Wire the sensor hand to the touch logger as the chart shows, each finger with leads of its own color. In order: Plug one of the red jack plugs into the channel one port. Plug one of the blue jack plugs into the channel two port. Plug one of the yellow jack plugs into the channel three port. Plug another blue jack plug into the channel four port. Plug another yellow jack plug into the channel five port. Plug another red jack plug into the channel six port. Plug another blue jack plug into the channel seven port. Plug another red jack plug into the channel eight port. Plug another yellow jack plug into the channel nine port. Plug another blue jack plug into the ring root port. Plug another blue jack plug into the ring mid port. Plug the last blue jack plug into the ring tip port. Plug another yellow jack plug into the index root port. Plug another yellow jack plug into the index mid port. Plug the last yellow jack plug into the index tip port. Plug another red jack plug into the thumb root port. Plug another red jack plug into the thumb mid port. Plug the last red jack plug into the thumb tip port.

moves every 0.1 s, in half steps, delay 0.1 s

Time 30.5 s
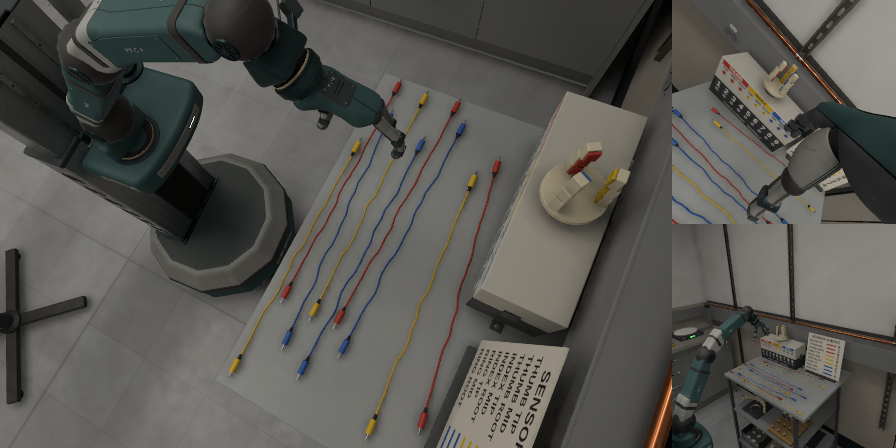C571 R492649328500600500593500463096t515488623i521606624m504606625e390636364

hold
R500498500
R500492500e500492500
R500484500e500482500
R500476500e498474501
R500468500e500468500
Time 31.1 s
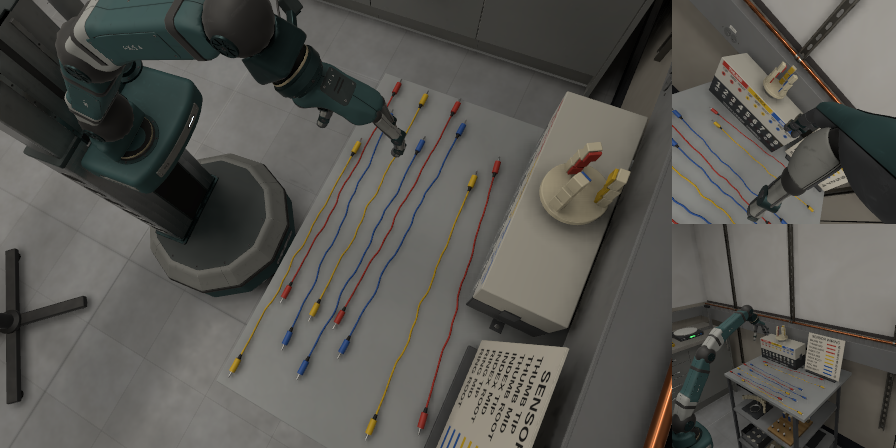C571 R492647328500600500593500463096t515488623i521606624m504606625e390634364

R500462500e500462500
R499456498e502460499
R499448498e506462498
R500448500e507464497
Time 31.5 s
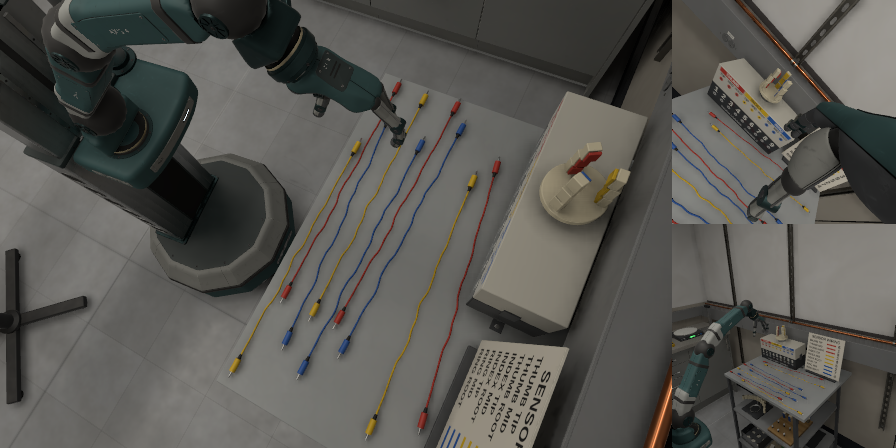C571 R492639328500600500593500463096t515488623i521606624m504606625e390627364

R500456500e504462499
R500462500e500460500
R500460500e500460500
R500458500e500460500
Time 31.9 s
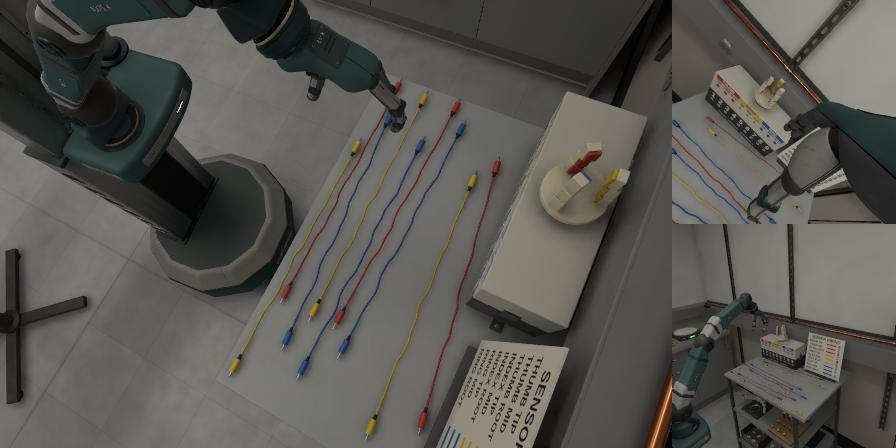C571 R492629328500600500593500463096t515488623i521606624m504606625e391619364

R500460500e500458500
R500460500e500458500
R500460500e498458501
R500462500e498458501
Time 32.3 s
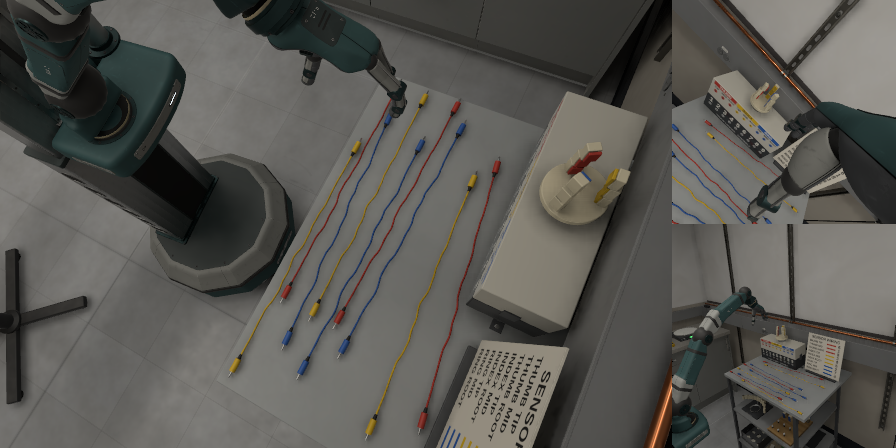C571 R492620328500600500593500463096t515488623i521606624m504606625e391610364

R500458500e500460500
R500458500e500460500
R500460500e500458500
R500462500e498458501
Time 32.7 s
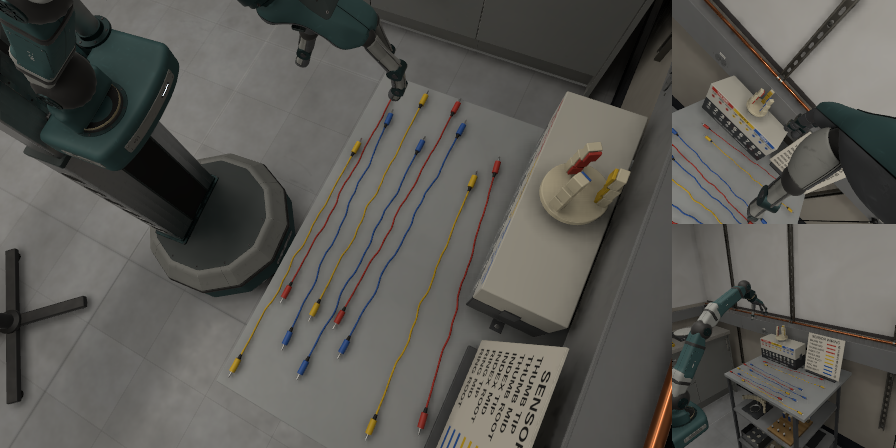C571 R492611328500600500593500463096t515488623i521606624m504606625e391601364

R500458500e502460499
R500458500e500460500
R500460500e498458501
R499458498e500458500
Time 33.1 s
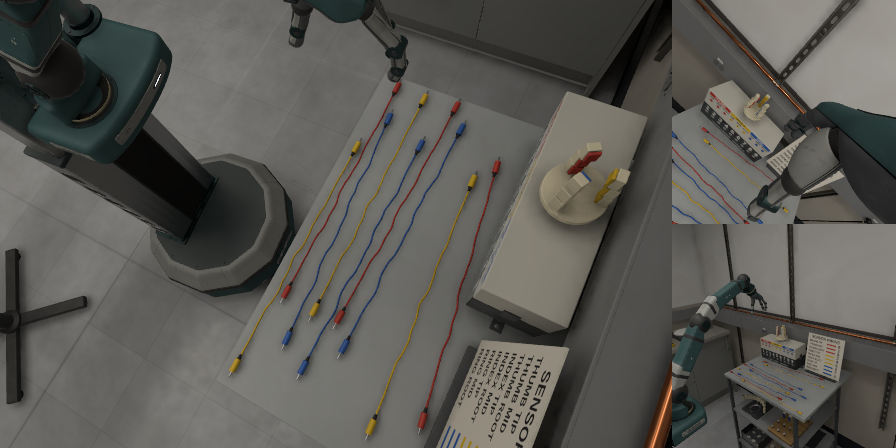C571 R492601328500600500593500463096t515488623i521606624m504606625e391590364

R499460498e498458501
R500460500e500460500
R500458500e502460499
R500458500e500458500
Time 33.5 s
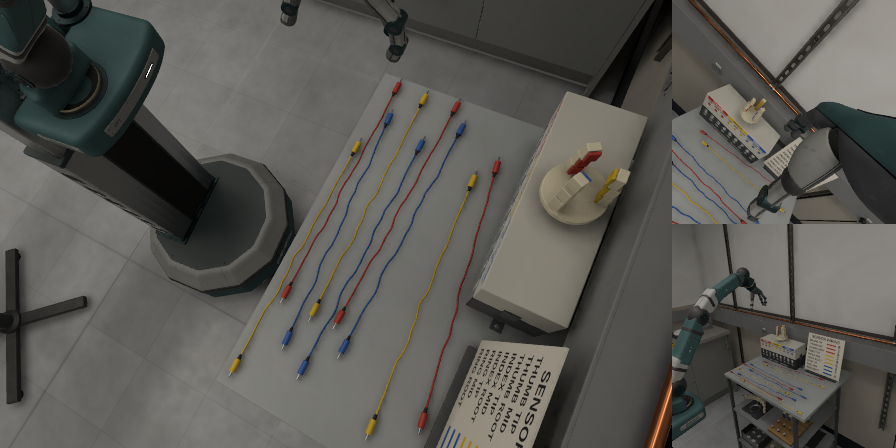C571 R492592328500600500593500463096t515488623i521606624m504606625e391581364

R500460500e498456501
R500460500e498458501
R500460500e500460500
R500460500e500460500
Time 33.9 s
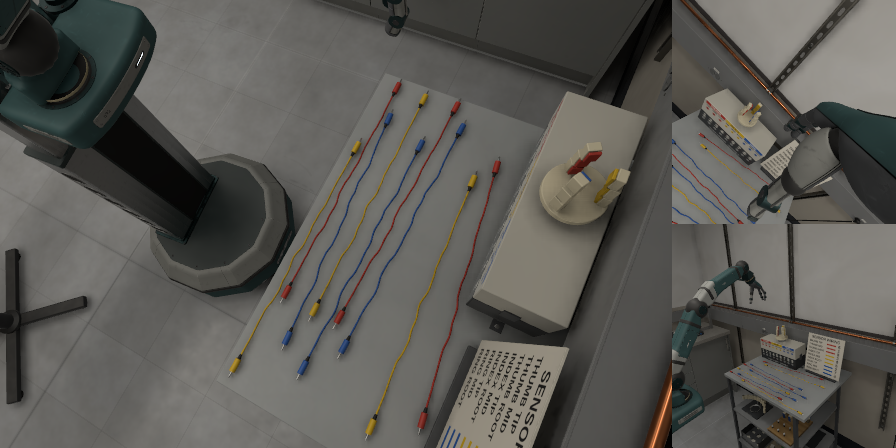C571 R492583328500600500593500463096t515488623i521606624m504606625e391572364

R500460500e500458500
R500458500e500458500
R500460500e498458501
R500466500e494456502
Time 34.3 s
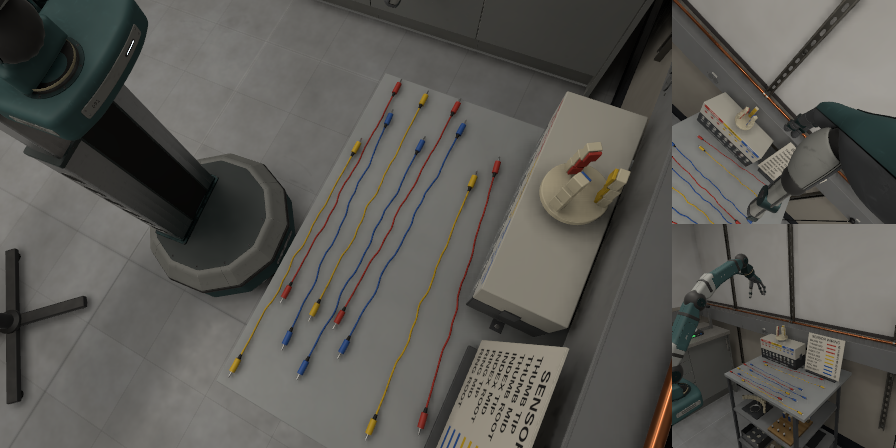C571 R492576328500600500593500463096t515488623i521606624m504606625e391565364

R500474500e493456503
R499482498e494470502
R499490498e498488501
Re502498499
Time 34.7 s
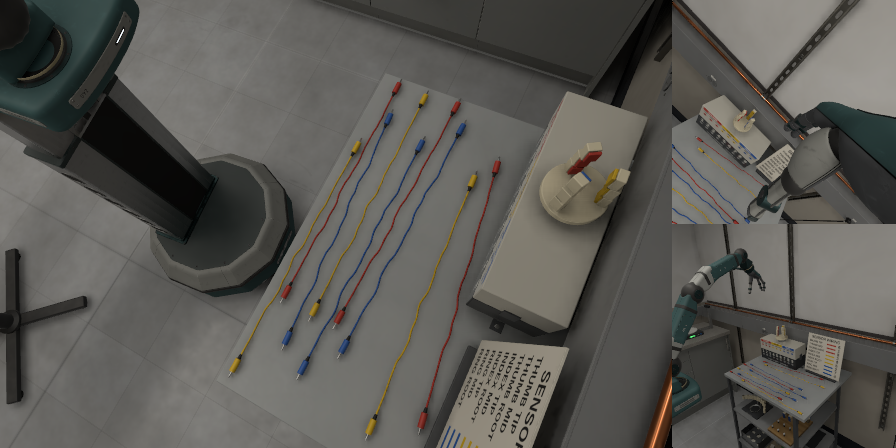C571 R492570328500600500593500463096t515488623i521606624m504606625e390556364

hold
R500498500
hold
hold
B503500500
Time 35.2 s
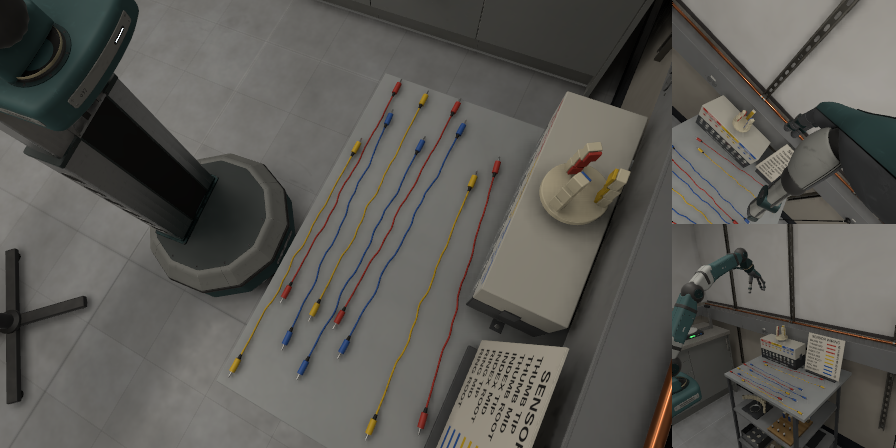C571 R492569328500600500593500463096t515488623i521606624m504606625e390556364

B512500502
B526500504
B540500506
B551500508
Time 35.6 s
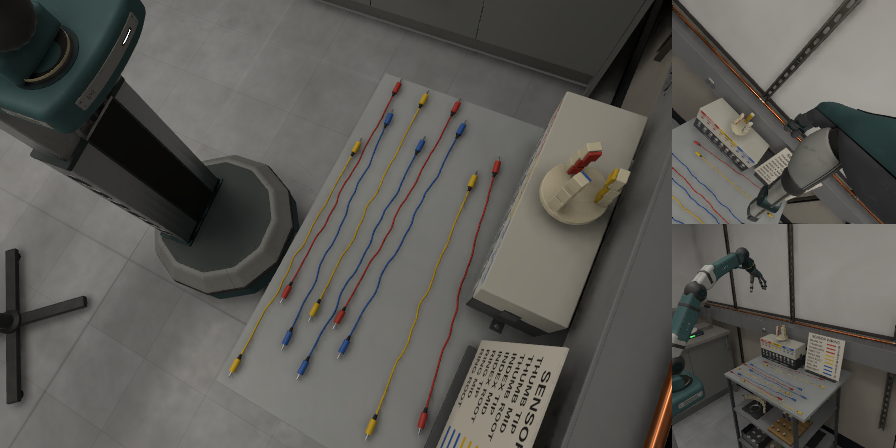C571 R502569326500600500593500464096t515488623i521606624m504606625e399556361

R506502498 B557500509
B559501509
B557501509
B552500507
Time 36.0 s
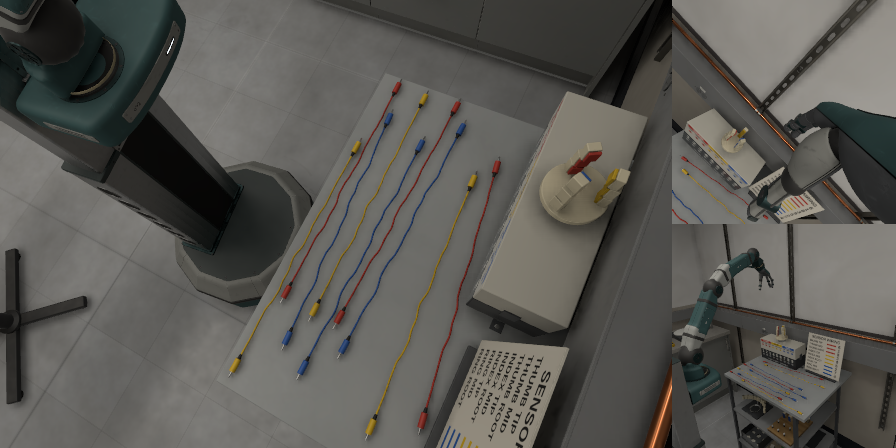C571 R524569322500600500594500466096t515488623i521606624m504606625e417556356

B542500505
B530500505
B514500503
hold
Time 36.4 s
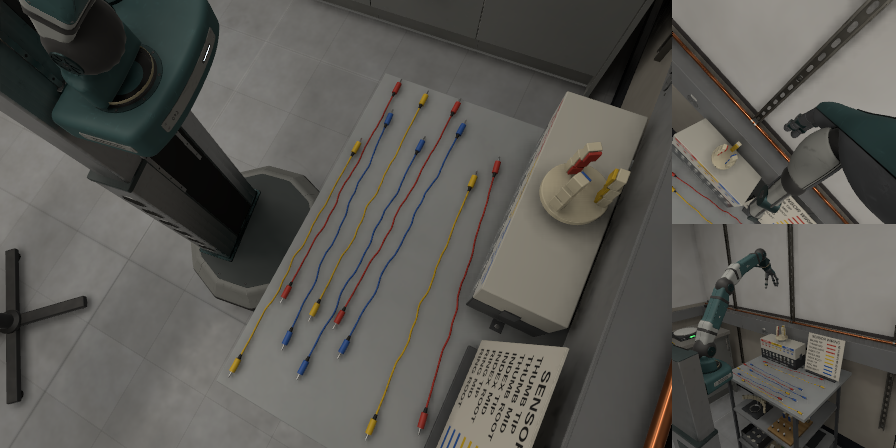C571 R541570319500600500595500468096t515488623i521606624m504606625e436556350

hold
hold
hold
hold
